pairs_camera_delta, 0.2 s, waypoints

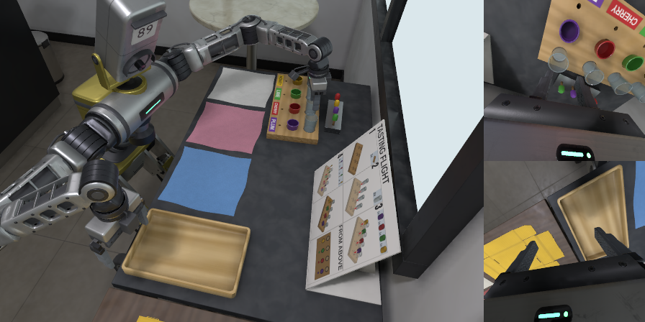R -257 178 763, -1 68 73, 43 -66 62, 110. L 260 -210 1221, 8 66 74, 0 -75 67, 44. Base. Camera 1665, 1 -68 -73

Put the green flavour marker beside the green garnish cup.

R: position x=+0 y=+0 z=+0 | L: position x=+32 y=-2 z=+3 rotation rx=+0.3 ry=-0.8 rz=-8.2 grip=-6 | base forward=+0 left=+0 turn_left=+0.0
